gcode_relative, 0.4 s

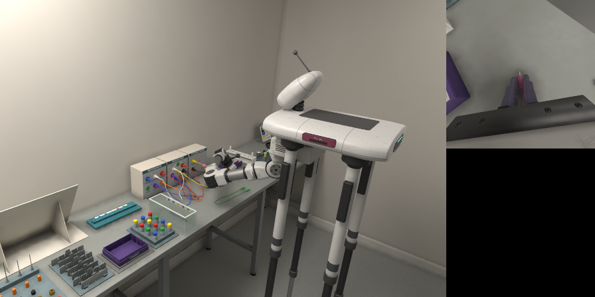R 671 -330 28, -31 -56 -77, -88 48 1, 12. Base. Camera -394 1360 966, 54 -76 -35, -80 -60 6

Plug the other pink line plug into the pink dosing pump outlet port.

G91 G1 X11.1 Y6.0 Z50.8 A6.8 B-4.0 C-21.5 S0.2
